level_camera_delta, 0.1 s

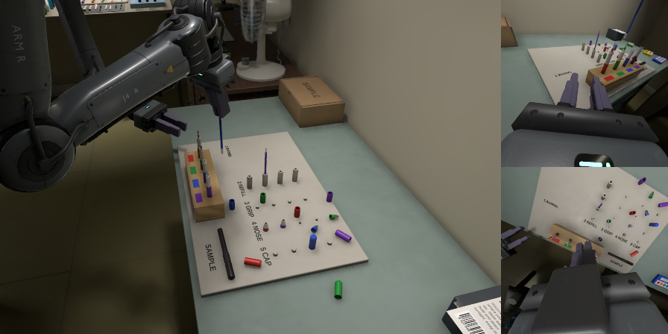R -63 376 715, 17 96 20, 76 0 -65, 4. L -203 533 897, 90 20 -39, -40 0 -92, 26. Base. Camera 1409, 0 60 80, 100 0 0

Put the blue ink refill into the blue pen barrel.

R467491490500509501496 L501500501500500500500 B500500500
